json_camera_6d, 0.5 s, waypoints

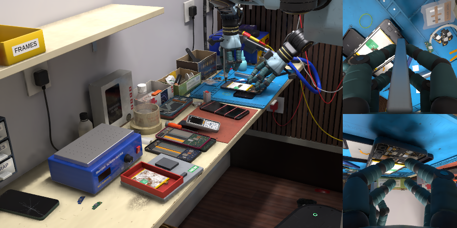R 308 -116 1647, -67 65 36, -8 42 -90, 14, tips 19 -15 131, 19 15 131, -19 15 131, -19 -14 131. L 228 -177 1712, 5 92 38, -29 -35 89, 7, tips 19 13 131, 19 -10 131, -19 -5 130, -19 5 130. Base. Camera 645, -5 -91 -42
{"right": {"position": [0.308, -0.116, 1.647], "rotation": [0.737, 0.634, 0.234, -0.079, 0.425, -0.902], "gripper": 0.014, "thumb": [0.019, -0.015, 0.131], "index": [0.019, 0.015, 0.131], "middle": [-0.019, 0.015, 0.131], "ring": [-0.019, -0.014, 0.131]}, "left": {"position": [0.228, -0.177, 1.712], "rotation": [-0.957, 0.159, -0.244, -0.286, -0.354, 0.890], "gripper": 0.007, "thumb": [0.019, 0.013, 0.131], "index": [0.019, -0.010, 0.131], "middle": [-0.019, -0.005, 0.130], "ring": [-0.019, 0.005, 0.130]}, "base": [0.000, 0.000, 0.000]}

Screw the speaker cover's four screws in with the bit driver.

{"right": {"position": [0.309, -0.111, 1.651], "rotation": [0.742, 0.630, 0.228, -0.082, 0.423, -0.903], "gripper": 0.017, "thumb": [0.019, -0.016, 0.132], "index": [0.019, 0.016, 0.132], "middle": [-0.019, 0.015, 0.131], "ring": [-0.019, -0.015, 0.131]}, "left": {"position": [0.218, -0.163, 1.696], "rotation": [-0.542, -0.329, 0.773, 0.840, -0.235, 0.489], "gripper": 0.000, "thumb": [0.019, -0.003, 0.124], "index": [0.018, 0.015, 0.117], "middle": [-0.019, 0.015, 0.118], "ring": [-0.019, -0.016, 0.118]}, "base": [0.000, 0.000, 0.000]}
